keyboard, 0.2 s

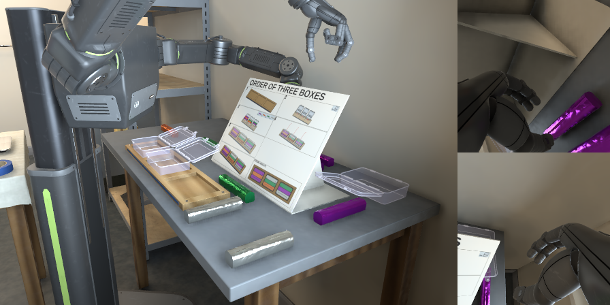R 202 39 742, 0 100 0, 100 0 -9, 40, tips 12 13 105, 20 65 105, 5 65 105, -8 34 56, -18 33 50. L 215 284 1073, 50 83 -24, 75 -27 60, 40, tips 13 -13 104, 20 -65 106, 5 -66 105, -9 -34 56, -18 -33 50. Base. Camera 391, 0 32 95, 100 1 0

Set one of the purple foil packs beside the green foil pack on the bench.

R> x1 L> d2 f26 w3
